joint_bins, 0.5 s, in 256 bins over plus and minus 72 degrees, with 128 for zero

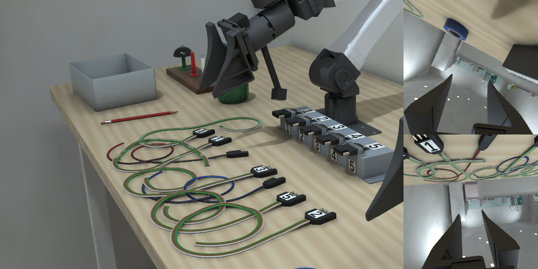R joints 5 -49 157 4 89 -7, 341 -278 127, 92 10 -37, -15 98 -10, 45. L joints -8 -44 167 -17 79 12, 355 297 101, 96 -7 -28, -1 97 -26, 75. Camera 744 835 459, -30 -89 -33, -93 35 -9

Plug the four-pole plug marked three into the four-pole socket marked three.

155 181 78 188 133 162 153 128 128 128 128 128 128 255
